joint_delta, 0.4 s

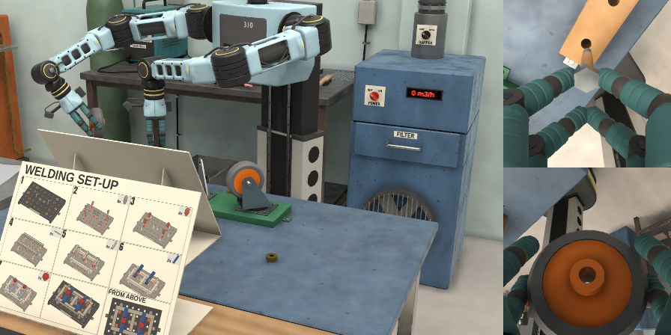R joints 80 59 -101 66 -69 100 -60, 406 -401 935, -52 24 -82, -42 -91 0, 74, tips 18 -45 131, 19 45 131, -19 55 130, -19 -54 130. L joints 78 -6 -96 84 -100 83 -37, 355 -126 932, -2 -1 -100, -61 -79 2, 12, tips 19 14 130, 19 -15 131, -19 -5 130, -19 5 130. Torso joints 765. Base. Camera 1491 1388 1495, -67 -66 -33, -70 71 1

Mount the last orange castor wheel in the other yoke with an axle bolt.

R501500500502500501502501t500499500i500500500m500450493r500550493 L461575581535605508663488t500484493i500524489m500519488r500481488 B500500500
